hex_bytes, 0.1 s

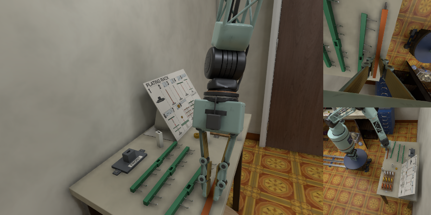R 100 375 366, -18 94 -29, 86 0 -51, 15. Camera 404, -3 33 94, 99 10 0

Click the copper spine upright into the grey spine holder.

7CF7CE76C82084F79BFFF
